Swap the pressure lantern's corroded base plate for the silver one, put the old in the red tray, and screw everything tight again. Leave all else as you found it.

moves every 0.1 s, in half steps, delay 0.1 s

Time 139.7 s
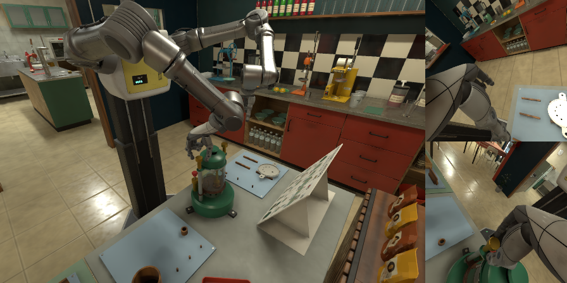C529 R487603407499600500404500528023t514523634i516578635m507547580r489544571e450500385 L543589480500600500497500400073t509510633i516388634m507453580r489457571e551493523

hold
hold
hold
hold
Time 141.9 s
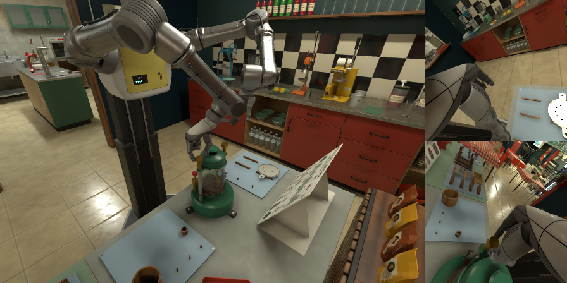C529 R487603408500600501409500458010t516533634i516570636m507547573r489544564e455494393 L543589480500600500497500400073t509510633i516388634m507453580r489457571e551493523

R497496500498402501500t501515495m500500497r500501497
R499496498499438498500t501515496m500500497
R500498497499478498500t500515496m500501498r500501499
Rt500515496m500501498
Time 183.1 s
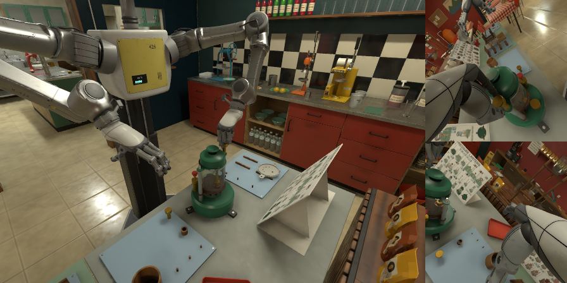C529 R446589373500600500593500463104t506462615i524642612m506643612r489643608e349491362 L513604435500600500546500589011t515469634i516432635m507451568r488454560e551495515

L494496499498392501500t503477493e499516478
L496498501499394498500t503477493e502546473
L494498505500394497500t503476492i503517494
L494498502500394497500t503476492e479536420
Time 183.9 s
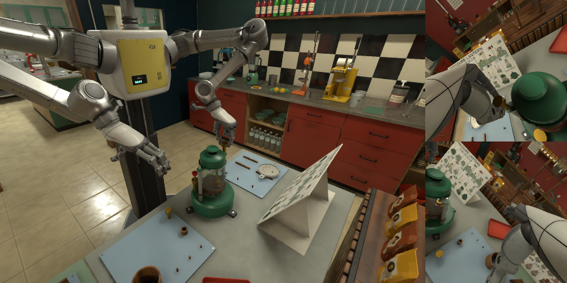C529 R446589372500600500593500463104t506462615i524642612m506643612r489643608e349491362 L513604436499600500409499542011t515469634i516431635m507451568r488454560e545504496

L496498501502426499500t503477492
L497498500502470499500t503478493i504520493
Lt503478493i504521493
Lt503478493
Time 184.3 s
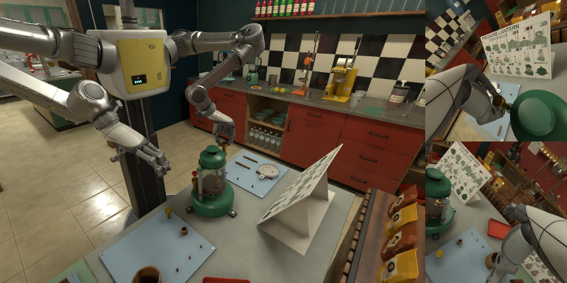C529 R446589372500600500593500463104t506462615i524642612m506643612r489643608e350491362 L512604436500600500401500490011t516468634i516430635m507451568r488454560e541508486

L500498503t503478493
Lt503478493
Lt503478493
Lt503478493
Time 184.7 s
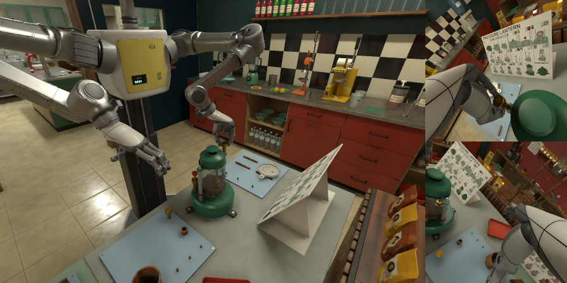C529 R446589372500600500593500463104t506462615i524642612m506643612r489643608e349491362 L512604436500600500401500490011t516468634i517430636m507451568r488454560e540508486

hold
L500498503
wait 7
L500498500500508500500t502485495i501515495
L499498498500520500500t501495499i500504499
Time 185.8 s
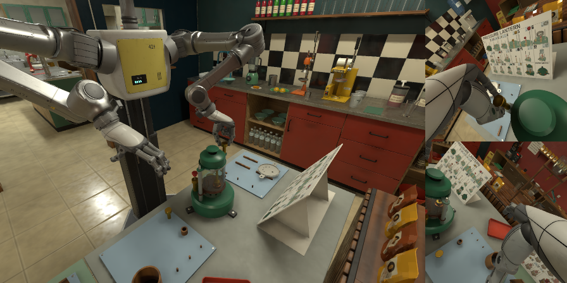C529 R446589372500600500593500463104t506462615i524642612m506643612r489643608e349491362 L512604436500600500400500491011t516468634i517430636m507451568r488454560e540508486

L499498498498540501500t500501500i501500500
L500498500498560501500i501500500e518482534
L501500502500580500500t500501500i501500500
L500498503500596500500e530480568
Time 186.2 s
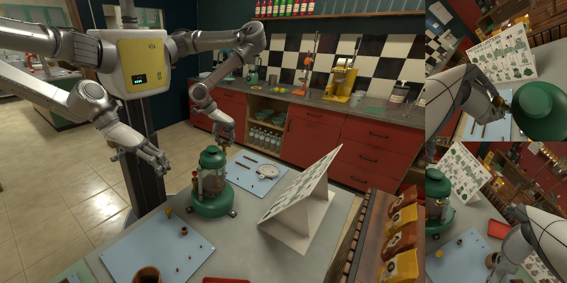C529 R446589372500600500593500463104t506462615i524642612m506643612r489643608e350491362 L512604435500600500404500527014t515470634i517429636m507451568r488454560e543506490

L499498506498602501500t500503500i501497500e535474584
L502498506498604501500t499505500i500495500m500501504r500501504
L502498506498604501500t499505500i499496500m500502507r501503506e526478586
L501500504500604503500t500502500m500502508r501503507
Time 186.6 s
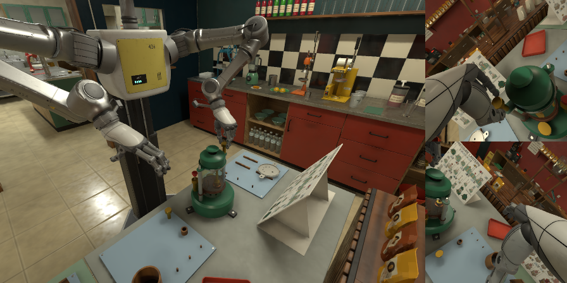C529 R446589372500600500593500463104t506462615i524642612m506643612r489643608e349491362 L512604435502600501449500586019t515474634i518425636m507452570r488455562e549501505

L500498503500604503500m499500507r500501506e510480555
L501498502500604503500m499500505r500500505
L502498503500604503500
L501496504501604504500m500500502r500500502
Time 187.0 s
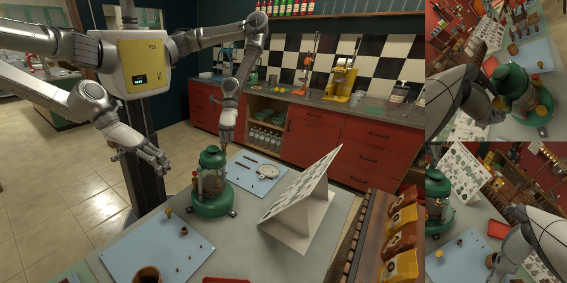C529 R446589372500600500593500463104t506462615i524642612m506643612r489643608e349491362 L512604435502600500526499597020t514475634i517424636m506453579r489457570e551496516

L500498503501602504500
L500498500501602502500e490516447
L501498502501602502500
L501498502503602500500
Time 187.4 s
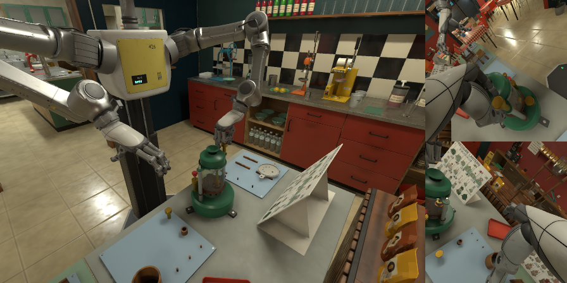C529 R446589372500600500593500463104t506462615i524642612m506643612r489643608e349491362 L512604435501600499587499550020t514475634i517424636m507453580r489457571e549496510

L498498501503604500500
L497496500503604500500e467530414
L497498500503604500500
L497498502503604498500
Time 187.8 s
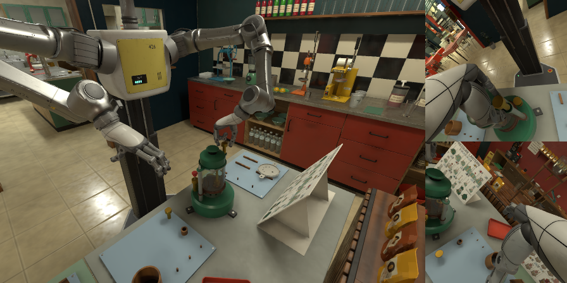C529 R446589372500600500593500463104t506462615i524642612m506643612r489643608e349491362 L512604435500600498596499473020t514475634i517424636m507453580r489457571e544501495

L497498502503604498500
L497498502503602498500
L497498502502602499500e442488428
L497496502502604499500
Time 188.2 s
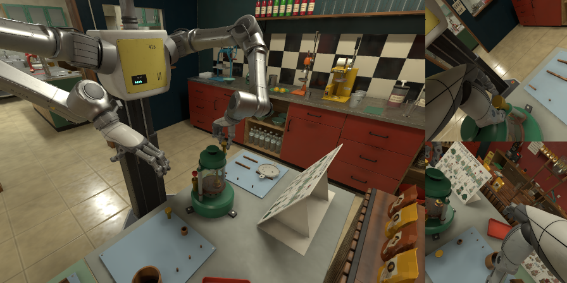C529 R446589372500600500593500463104t506462615i524642612m506643612r489643608e349491362 L512604435500600499549499413020t514475634i517424636m507453580r489457571e535502479

L497496502503604498500
L497498502500604497500
L500498503500604497500
L500498503500596497500e459462473
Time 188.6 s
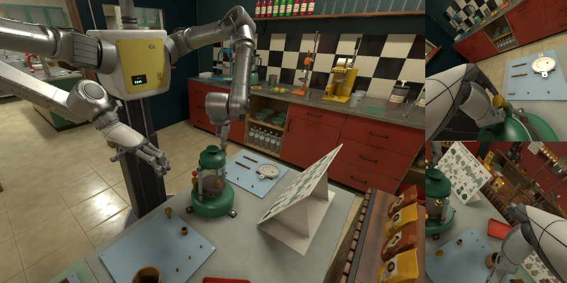C529 R446589372500600500593500463104t506462615i524642612m506643612r489643608e349491362 L512604435500600499472499404020t514475634i517424636m507453580r489457571e524496468

L497498502502558499500
L497496502502520499500
hold
L500500503
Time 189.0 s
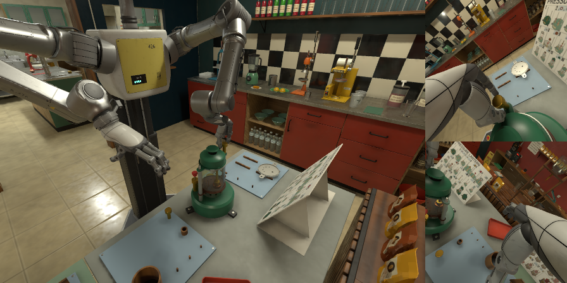C529 R446589372500600500593500463104t506462615i524642612m506643612r489643608e350491362 L512603435500600500440500420020t514475634i517424636m507453580r489457571e519490465

hold
hold
hold
L499498506
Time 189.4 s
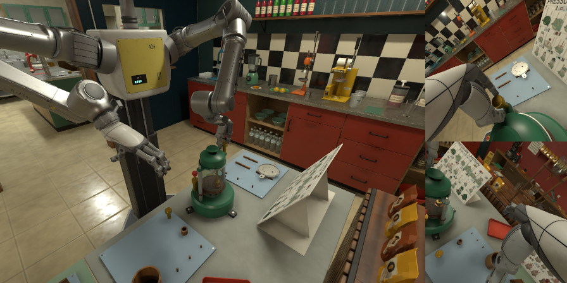C529 R446589372500600500593500463104t506462615i524642612m506643612r489643608e350491362 L512604435500600500440500420020t514475634i517424636m507453580r489457571e519490465

hold
hold
hold
Lt501497500i500505499
Lt501495500i500506499
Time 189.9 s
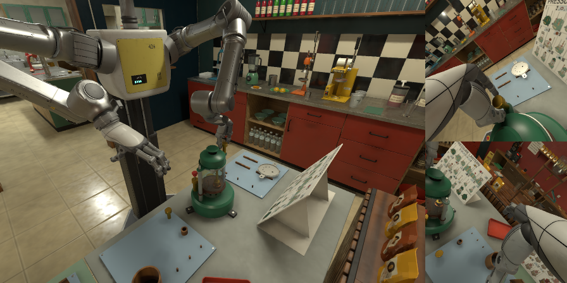C529 R446589372500600500593500463104t506462615i524642612m506643612r489643608e350491362 L512604435500600500440500420020t514475634i517424636m507453580r489457571e519490465

hold
Lt501496500i500504500
Lt500497500i499498500
Lt500497500
Lt500494498i500507498
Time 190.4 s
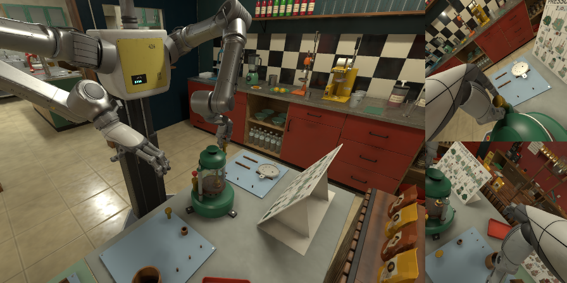C529 R446589372500600500593500463104t506462615i524642612m506643612r489643608e350491362 L512604435500600500440500420013t515469634i516427635m507453580r489457571e519490465

Lt501486496i502516496m500500497r500500497
Lt501489497i502513497
Lt501489497m500500496r500500497
L500498503500490500500t501489497m500500497r500500497
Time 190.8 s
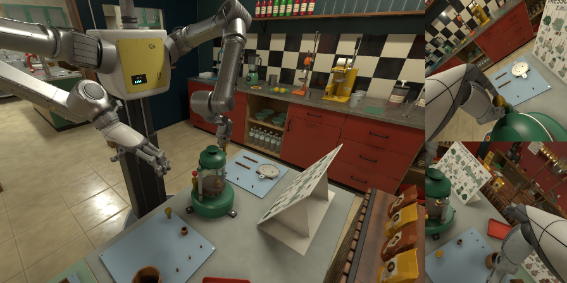C529 R446589372500600500593500463104t506462615i524642612m506643612r489643608e350491362 L512604435500600500440500420011t516468634i517429635m507453577r489457568e519490465

L500498503500468500500t501488497i502512497m500500497r500500497
L500498503498440501500t501488497m500500497r500500497
L501498502498414501500t501486496i502514496m500500497r500499497
L501500502498400501500t501484495i501516495m500500497r500499497
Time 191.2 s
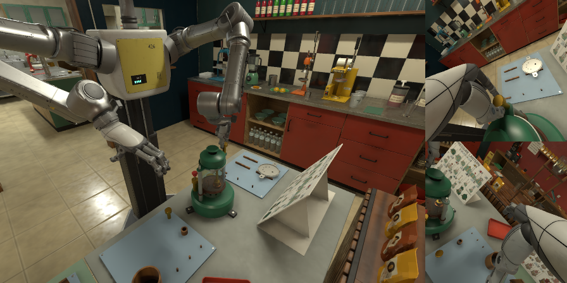C529 R446589372500600500593500463104t506462615i524642612m506643612r489643608e350491362 L512604435500600500470500405010t516468634i517429635m507453573r489456565e521493466

L501500504498394501500t502482494i502518494m500500497r500499497e542536535
L501498504498392501500t502480493i503520493m500500497
L501498504500394500500t502479493m500499497r500499498
L501498504498394501500t502479493
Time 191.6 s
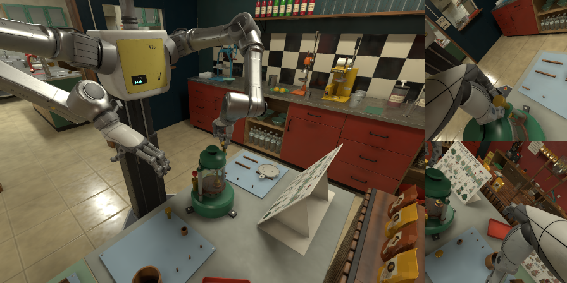C529 R446589372500600500593500463104t506462615i524642612m506643612r489643608e349491362 L512604435501600500548500412010t516468634i517430635m507453570r489455562e531500474

L502498506498394501500t502479493m500499499r500498499
L502498506498394501500t502479493e549504576
L499498506497392502500t502479493i502519494
L499498506497392502500t502479493
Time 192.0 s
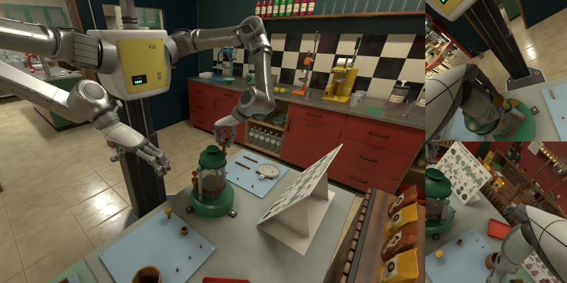C529 R446589372500600500593500463104t506462615i524642612m506643612r489643608e349491362 L512604434501600501596499473010t516468634i517431634m507452568r489453560e542502489

L499498508497392502500t502479493
L498498507498394501500t503478493
L498498507498394501500t502478493
L496498505497394500500t502478493
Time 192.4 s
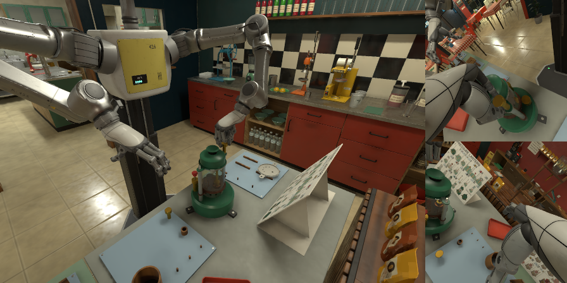C529 R446589372500600500593500463104t506462615i524642612m506643612r489643608e349491362 L513604435501600501586499551011t516468634i516431635m507452568r489453560e549499508

L495498506497394500500t502478493
L494498505496392501500t502478493
L494498505497392500500t502478493
L494498502498394501500t503478493e501518484
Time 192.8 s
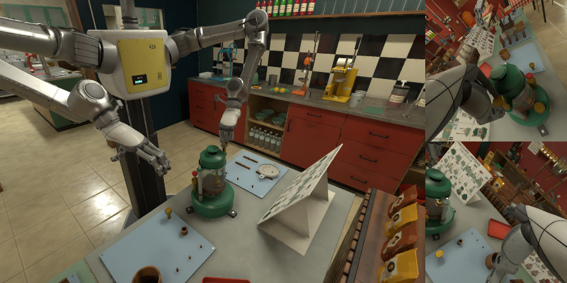C529 R446589373500600500593500463104t506462615i524642612m506643612r489643608e349491362 L513604435500600500521500598011t515468634i516431635m507452568r489453560e550494516

L494498502499394498500t503478493e509554485
L494498505500394497500t503478493
L492498503500394497500t503477492e485544428
L493498500500394497500t503478492e474532411
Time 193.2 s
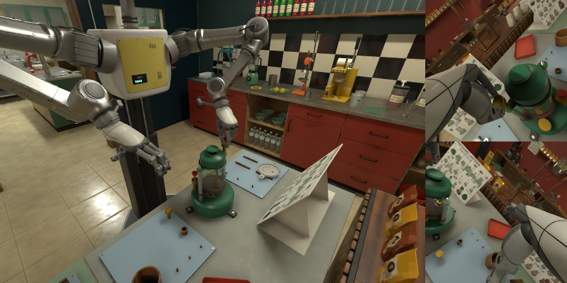C529 R446589373500600500593500463104t506462615i524642612m506643612r489643608e350491362 L513604436499600500444500583011t515468634i516431635m507452568r489453560e551502511

L493498500500394497500t503478493e466530407
L494498499500394497500t503478493
L494498499500394497500t503478493e463532422
L496498501500418497500t503478493
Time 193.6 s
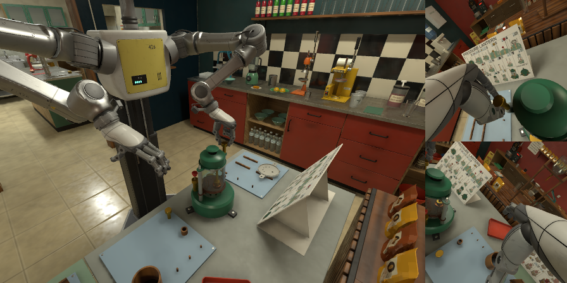C529 R446589372500600500593500463104t506462615i524642612m506643612r489643608e349491362 L513604436499600499401499516011t516468634i516431635m507452568r489453560e545509495

L497498500502462499500t503478493
Lt502478493
Lt502479493
Lt502479493
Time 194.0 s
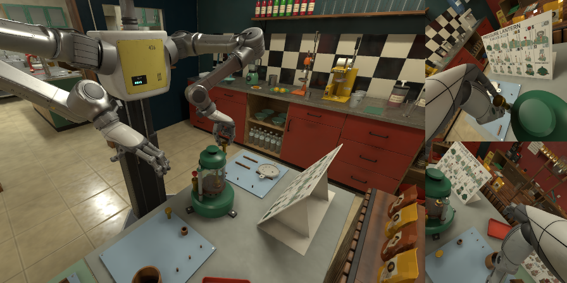C529 R446589372500600500593500463104t506462615i524642612m506643612r489643608e349491363 L512604436500600500401500489010t516468634i516431635m507452568r489453560e542512488

L500498503500500500500t502479493
Lt502479493
Lt502479493
Lt502479493
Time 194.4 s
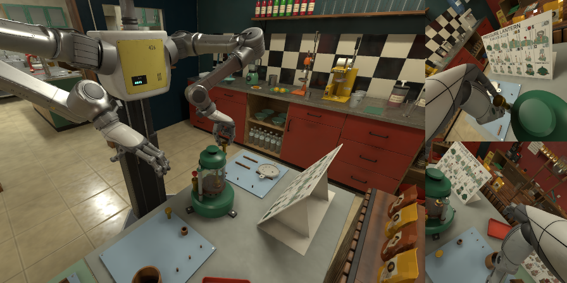C529 R446589372500600500593500463104t506462615i524642612m506643612r489643608e349491363 L512604436500600500401500489010t516468634i516431635m507452568r489453560e542512488

L498498501500504500500t501487496i502512496
L499498498499512498500t500498500i500502500
L499498498499526498500t500501500i500499500
L500498500500546500500
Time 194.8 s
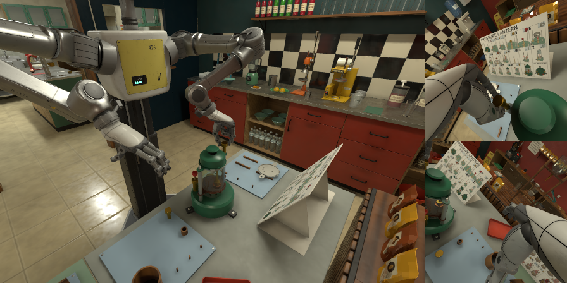C529 R446589372500600500593500463104t506462615i524642612m506643612r489643608e349491363 L512603436500600500400500496012t515469634i516429635m507452568r489453560e542512488

L498500501500566500500t500501500e518484537
L501500504500584500500i500500499
L501498504498598501500t499504500i500497500e530474575
L501498504498604501500i500496500
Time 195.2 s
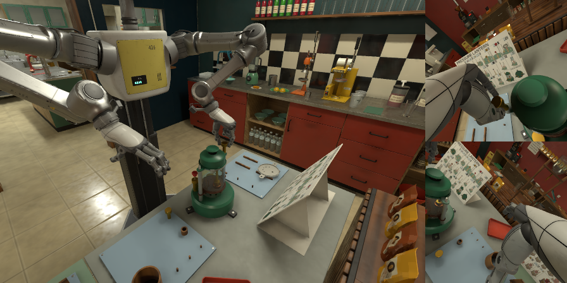C529 R446589372500600500593500463104t506462615i524642612m506643612r489643608e349491363 L512604435501600501412500548015t515471634i516428635m507452568r489453560e546508496

L499496506498606501500i500498500e527474590
L500498507500604503500t500502500m500501504r500502504
L501498504500604503500i500500501m500502507r500503507e513470566
L501498502500604503500i500499501m500502508r500503507
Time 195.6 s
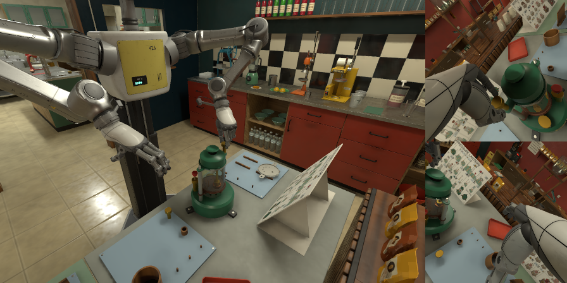C529 R446589372500600500593500463104t506462615i524642612m506643612r489643608e349491363 L512604435501600501473499596019t515474634i516425635m507453570r489454562e551502513

L502498503500604503500m500500504r500501506
L501498504498604504500m500500502r500500504
L501496502500604503500m500500502r500500503
L501498502501604502500e484496444
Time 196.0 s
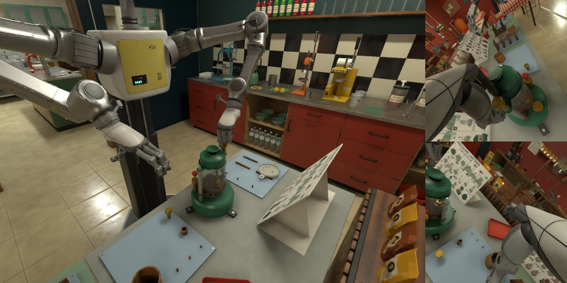C529 R446589372500600500593500463104t506462615i524642612m506643612r489643608e349491362 L512604435501600499550500587019t514474634i516424636m507454576r489456570e551496517

L500498503501604502500m500500502
L500498503501602502500m500500502
L498498501503604500500m500499502e476526420
L498498501503604500500e477542424
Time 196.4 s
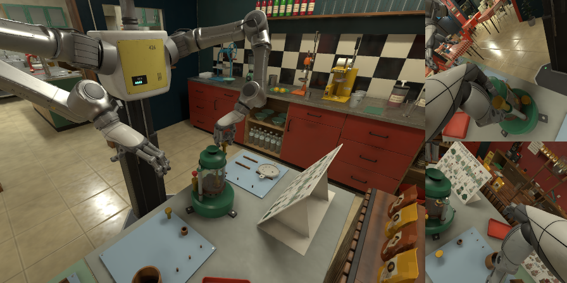C529 R446589372500600500593500463104t506462615i524642612m506643612r489643608e349491363 L512603435501600498597500526019t514474634i516424636m507454578r489457571e548496505

L498498501504602499500m500499501
L500498503504604499500
L498498501503604498500
L497498502502604499500
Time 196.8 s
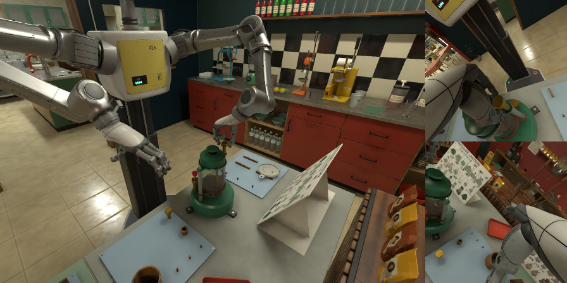C529 R446589372500600500593500463104t506462615i524642612m506643612r489643608e349491363 L512604435500600499586499450020t514474634i516424636m507453580r489457571e541501489

L497498502502604499500
L498498504503604498500
L498498504502604496500e442478438
L498498504500604497500
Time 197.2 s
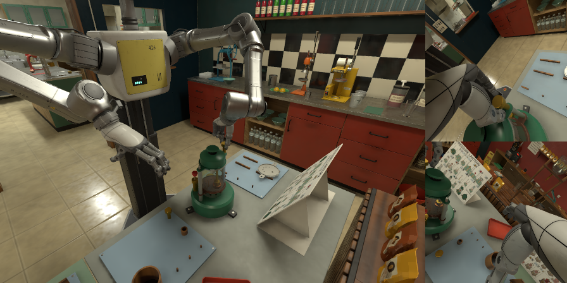C529 R446589372500600500593500463104t506462615i524642612m506643612r489643608e349491363 L512604435499600499525499403020t514474634i516424636m507453580r489457571e531500475

L498498504500602497500
L500498503502604496500
L500496503503588498500e460466475
L497496502502548499500
